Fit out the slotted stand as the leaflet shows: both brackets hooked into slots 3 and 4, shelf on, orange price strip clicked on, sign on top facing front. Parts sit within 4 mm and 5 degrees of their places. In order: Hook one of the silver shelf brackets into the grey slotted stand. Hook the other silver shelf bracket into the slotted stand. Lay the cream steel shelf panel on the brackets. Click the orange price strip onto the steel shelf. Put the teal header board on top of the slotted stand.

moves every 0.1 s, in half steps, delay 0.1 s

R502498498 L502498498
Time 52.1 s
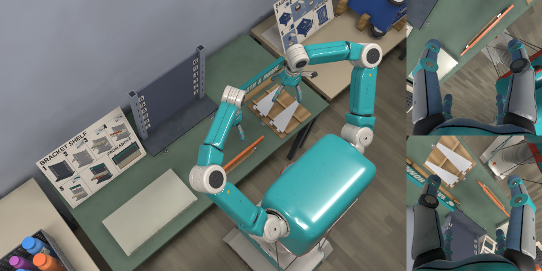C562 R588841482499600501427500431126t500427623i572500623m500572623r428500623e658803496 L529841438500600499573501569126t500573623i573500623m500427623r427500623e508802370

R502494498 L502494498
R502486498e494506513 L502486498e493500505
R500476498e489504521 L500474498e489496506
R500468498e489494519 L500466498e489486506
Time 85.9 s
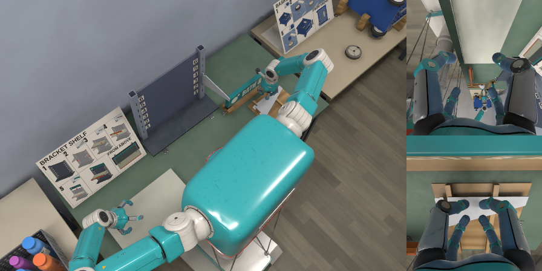C562 R581931537494600507600507493027t500480623i520500623m500520623r480500623e617822499 L434883360538587532407535514080t500547624i547500623m500453623r453500623e423794284

R474536528518500515500
R490532513509500507500
R502526498502498500500
R515520484497500495500
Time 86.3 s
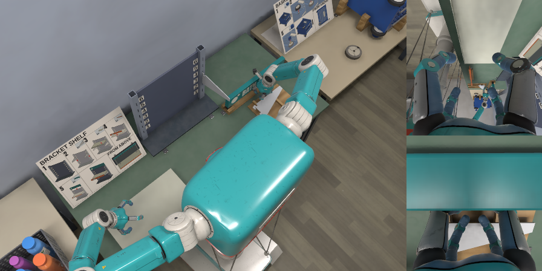C562 R578938541487598515599514494027t500480623i520500623m500520623r480500623e615829498 L434883360538587532407535514080t500547624i547500623m500453623r453500623e423794284

R527512470489500490500
R536506459484500487500
R541504456484500485500m500503501r498500501
R539502455486500486500m500503502
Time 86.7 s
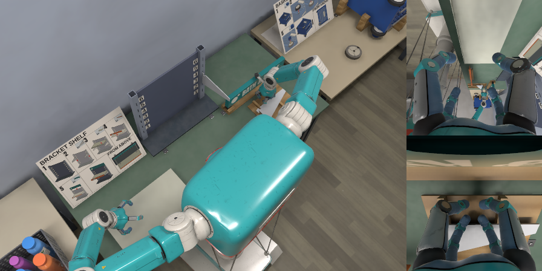C562 R584940533495600506600505493025t500480623i520500623m500518622r481500622e616829497 L434883360538587532407535514080t500547624i547500623m500453623r453500623e423794284

R539500457489500490500m500504502r497500501
R537498457493500495500r497500501
R534498459r498500501
R534498463
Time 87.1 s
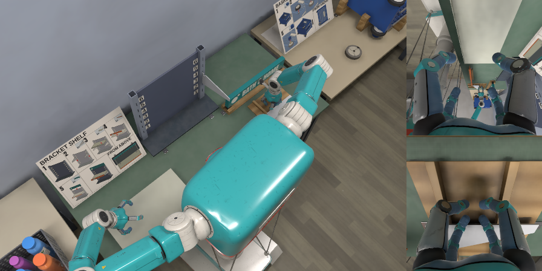C562 R592941524500600500600500493028t500480623i520500623m500521624r479500623e620826496 L434883360538587532407535514080t500547624i547500623m500453623r453500623e423794284

R529496466496500497500
R524490471493500495500t500498500i503500500m500504500r497500500
R515480484486500488500
R507472495477500478500t500496500i504500500m500505500r495500500
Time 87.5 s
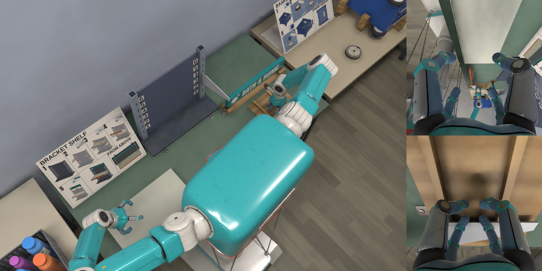C562 R597939518503600496600496493030t500479623i521500623m500522623r478500623e622823496 L434883360538587532407535514080t500547624i547500623m500453623r453500623e423794284

R503470496468500473500t500489500i511500500m500511500r489500500
R505470491462500468500t500487500i513500500m500512500r488500500
R510470487463500466500
R512472486463500466500
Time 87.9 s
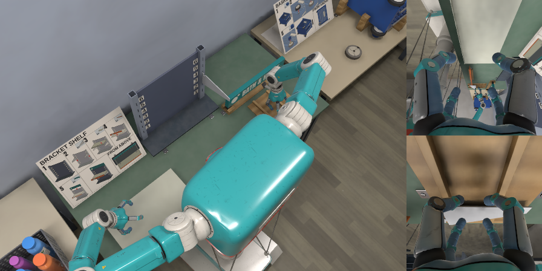C562 R598933516524593472597474497053t500467623i532500623m500533624r468500623e617825498 L434883360538587532407535514080t500547624i547500623m500453623r453500623e423794284

R510478487468502473500
R507482491477502480500
R505490495488500488500
R502496498
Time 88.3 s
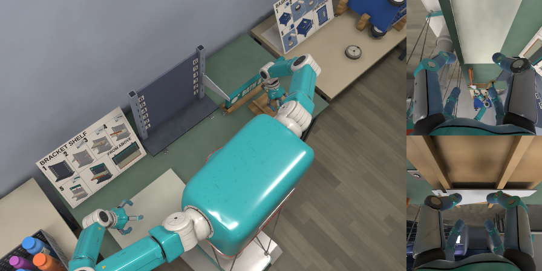C562 R601929514539580454591458503058t500464623i536500623m500536624r465500623e608830500 L434883360538587532407535514080t500547624i547500623m500453623r453500623e423794284

hold
hold
R502498498493486507500
R505498497484472516500
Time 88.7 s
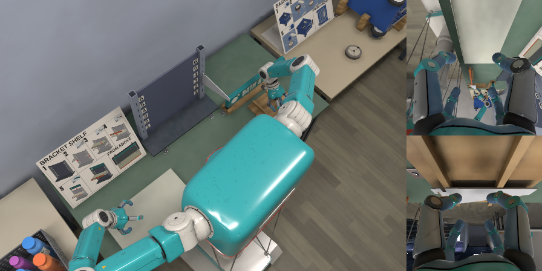C562 R601929514540579453591459508059t500464623i536500623m500536624r464500623e607831500 L434883360538587532407535514080t500547624i547500623m500453623r453500623e423794284

R505500495474460524500
R507502495467450530500
R507502495465446531500
R505504495465448529500
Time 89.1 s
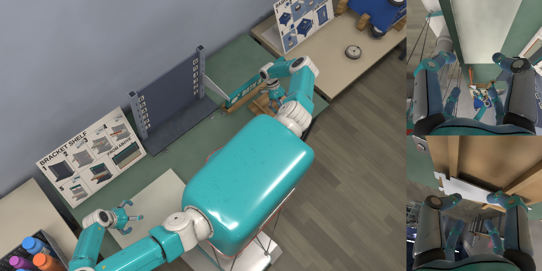C562 R602929513541576450587483547059t500464623i536500623m500536624r464500623e606833499 L434883360538587532407535514080t500547624i547500623m500453623r453500623e423794284

R505512497474460522500
R505522497484474516500
R505526497493488507500
R505526495498496502500
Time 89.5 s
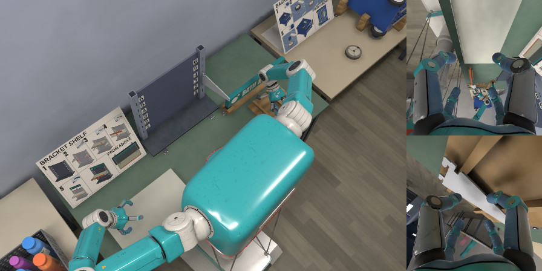C562 R603933512543574449576501565059t500464623i536500623m500536624r464500623e604837499 L434883360538587532407535514080t500547624i547500623m500453623r453500623e423794284

R507522493
R505514493
R503506496
R502502498i502500501
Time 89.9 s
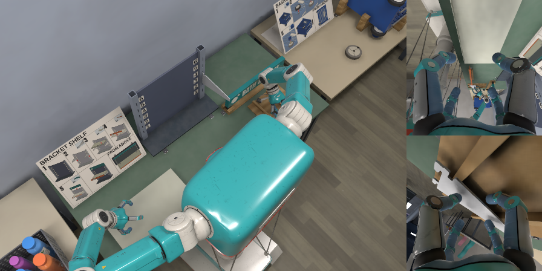C562 R604937511543574449576501565059t500464623i534500622m500536624r464500623e602841497 L434883360538587532407535514080t500547624i547500623m500453623r453500623e423794284

hold
Ri504500502
R503500496i505500502
R510500487i506500502
R517500478i507500502e512488500
R520500477
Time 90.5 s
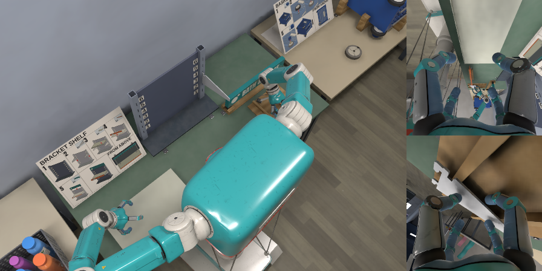C562 R604937510543575449576501566059t500464623i532500623m500536624r464500623e603841497 L434883360538587532407535514080t500547624i547500623m500453623r453500623e423794284

R517498480i508500501
R512488488496500501500i508500501
R509478495491500505500
R506472501490500511500i505500500
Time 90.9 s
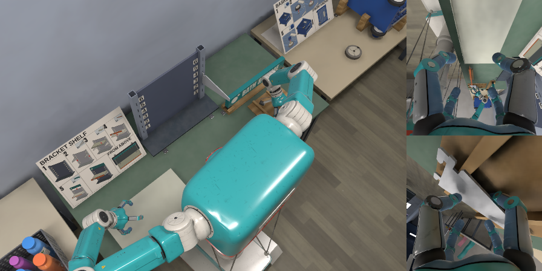C562 R607936507542574448575503566059t500464623i539500624m500536624r464500623e607837497 L434883360538587532407535514080t500547624i547500623m500453623r453500623e423794285

R506468503490498515500i501500500
R510466503491494519500i498500500
R516468500493492523500i496500499
R523472495500494530500i495500499
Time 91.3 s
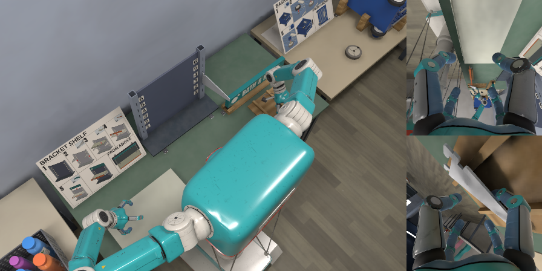C562 R609931507536575444573515567059t500464623i543500624m500536624r464500623e611833498 L434883360538587532407535514080t500547624i547500623m500453623r453500623e423794285

R528476488507496535500i494500499
R533484485512498540500i494500499
R533492483514502544500i494500499
R533504481515504549500i495500499
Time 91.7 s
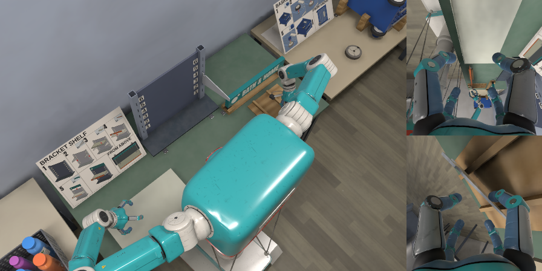C562 R614926505518584448564530571059t500464623i538500623m500536624r464500623e624822495 L434883360538587532407535514080t500547624i547500623m500453623r453500623e423794285

R530514478515506551500
R525522481513506550500
R520524487509506546500t500505500i496500501m500495500r505500500
R513520492502504539500i496500501m500494500
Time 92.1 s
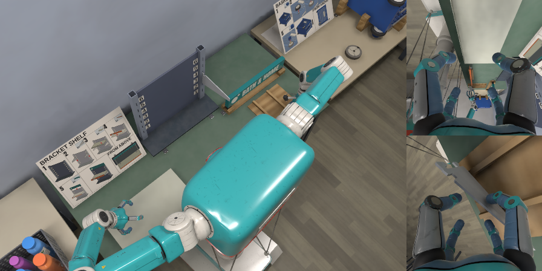C562 R619929501484589458553544572059t500464623i534500622m500536624r464500623e635819488 L434883360538587532407535514080t500547624i547500623m500453623r453500623e423794285

R507512495498502530500t500506500i496500501m500494500r506500500
R496506499495500519500t500506500i495500500m500494500r506500500
R489502504494500511500t500506500i494500500m500494500r506500500
R485500508497502508500t500506500i494500500m500494500r506500500
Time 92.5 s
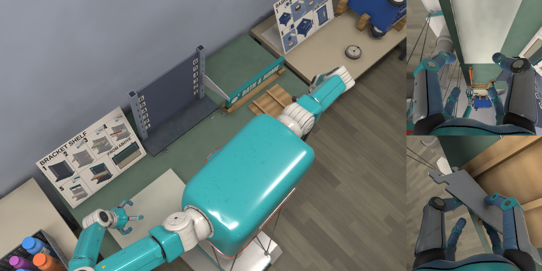C562 R620933501463582457543556571043t500472623i529500623m500529624r472500623e637828483 L434883360538587532407535514080t500547624i547500623m500453623r453500623e423794285

R485498508501504506500t500506500i494500500m500494500r506500500
R489498506503504507500t500506500i494500500m500494500r506500500
R491498505503504507500t500506500i494500500m500494500r506500500
Rt500506500i494500500m500494500r506500500
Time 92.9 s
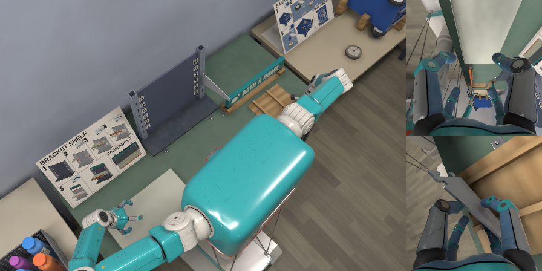C562 R617933502457580459542558570029t500480623i522500624m500522624r478500624e637830483 L434883360538587532407535514080t500547624i547500623m500453623r453500623e423794285

Rt500506500i494500500m500494500r506500500
Rt500506500i494500500m500494500r506500500
Rt500506499i494500499m500493499r506500499
Rt500506499i493500499m500493499r506500499
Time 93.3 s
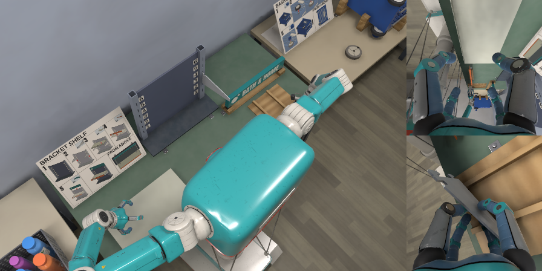C562 R616933503456580460542558570017t500486624i516500624m500516624r484500624e637830482 L434883360538587532407535514080t500547624i547500623m500453623r453500623e423794285

Rt500505500i499500499m500494500r506500500
Rt500504500m500495500r505500500
Rt500505500m500494500r505500500
Rt500505500m500494500r506500500
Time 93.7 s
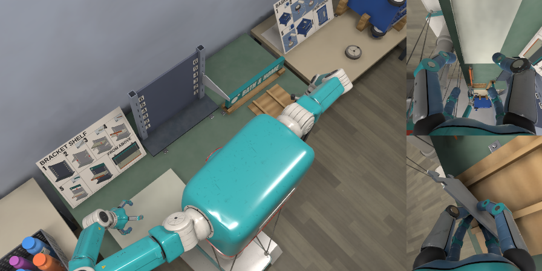C562 R616933503456580460542558570004t500492623i515500624m500509624r490500624e637830482 L434883360538587532407535514080t500547624i547500623m500453623r453500623e423794285

Rt500502499i497500499m500497499r504500499
Rt500512491i480500489m500481486r520500486
Rt500520484i470500479m500471475r530500475
Rt500515489i477500485m500478483r524500482
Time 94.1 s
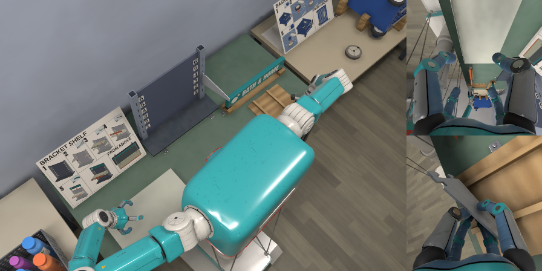C562 R616933502456580460542558570000t500495622i512500622m500505623r493500623e637830482 L434883360538587532407535514080t500547624i547500623m500453623r453500623e423794285

Rt500517487i474500482m500475479r527500478
R500496500t500520484i471500477m500471474r531500473
Rt500522483i469500475m500470472r532500471
hold
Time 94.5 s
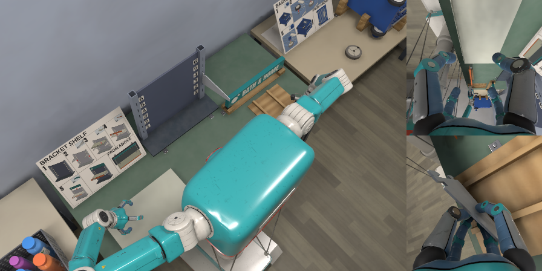C562 R616933502456580460542558570000t500496622i511500622m500504622r494500623e637830482 L434883360538587532407535514080t500547624i547500623m500453623r453500623e423794285

hold
R500492500r532500471
R498486502
R491478509496502497500
R480470515491506493500
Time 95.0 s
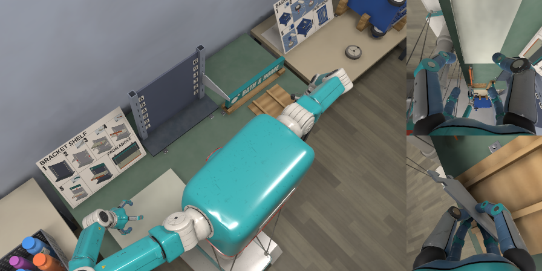C562 R616932503456580460542558570000t500496622i511500622m500504622r494500623e637829483 L434883360538587532407535514080t500547624i547500623m500453623r453500623e423794285

R463462529484510484500t500524479i466500470m500467466r535500465
R448456537477514476500t500526476i463500465m500464461r538500460
R435454543472518472500t500528473i461500460m500462456r539500454
R427452540468520471500
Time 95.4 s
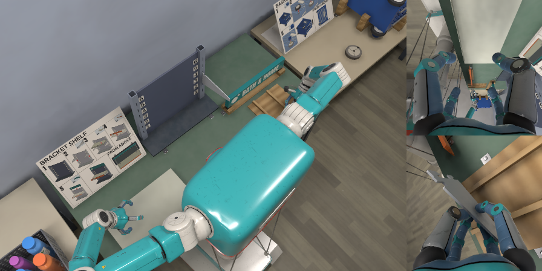C562 R609925508462580453553560560000t500496621i511500622m500504622r494500623e633825488 L434883360538587532407535514080t500547624i547500623m500453623r453500623e423794285

R423450527474520474500
R424448509483520477500r539500455
R421444484491518480500
R420442468496518485500
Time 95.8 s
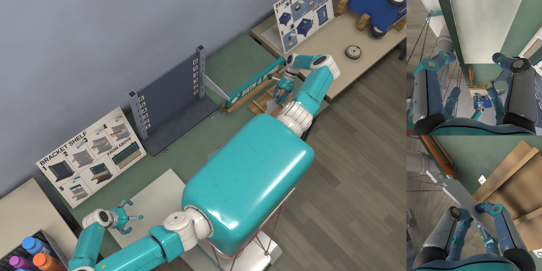C562 R593914514470577443572558539000t500497621i511500622m500504622r494500623e625822494 L434883360538587532407535514080t500547624i547500623m500453623r453500623e423794285

R417442461500516488500
R415440459502516488500e499440506
R417440457502516488500
R417440459502516488500
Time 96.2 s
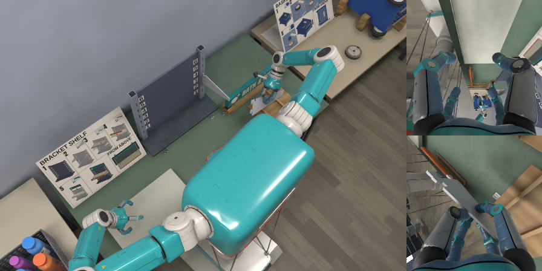C562 R572901505472580447583548528000t500497621i511500622m500504622r494500623e625807496 L434883360538587532407535514080t500547624i547500623m500453623r453500623e423793285

R417442457502516488500
R417440459502516488500
R417440459502516488500
R417440459502518488500
